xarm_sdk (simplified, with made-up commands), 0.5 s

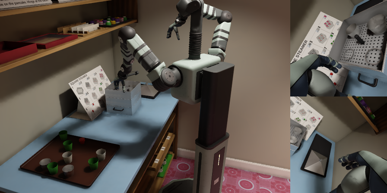R 401 -204 518, -1 0 -100, 100 0 -1, 81, tips 13 -10 103, 18 89 104, 3 90 105, -11 90 102. L 514 183 215, 1 0 -100, -100 -1 -1, 63, tips 13 -2 105, 20 -77 106, 5 -77 106, -9 -34 55. Base. Camera -771 1059 863, 69 -59 -42, -66 -75 -3
right.set_servo_cartesian([400.9, -203.7, 517.6, -179.4, -0.3, 90.0])
right.set_gripper_position(850)
right.move_thumb(12.5, -10.4, 103.3)
right.move_index(17.7, 89.0, 104.3)
right.move_middle(3.3, 89.6, 105.3)
right.move_ring(-10.5, 89.9, 102.2)
left.set_servo_cartesian([513.6, 182.5, 214.8, -179.6, 0.1, -89.7])
left.set_gripper_position(660)
left.move_thumb(12.7, -1.7, 104.7)
left.move_index(19.8, -77.2, 105.7)
left.move_middle(5.5, -76.6, 105.6)
left.move_ring(-8.6, -34.3, 55.5)
base.move(0.0, 0.0, 0.0)

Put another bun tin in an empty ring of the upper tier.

right.set_servo_cartesian([401.2, -202.9, 517.6, -179.4, -0.2, 90.0])
left.set_servo_cartesian([456.1, 293.2, 194.5, -179.9, 0.4, -79.5])
left.set_gripper_position(663)
left.move_thumb(12.7, -1.1, 104.6)
left.move_index(19.8, -77.4, 105.7)
left.move_middle(5.4, -76.8, 105.6)
left.move_ring(-8.6, -34.3, 55.0)
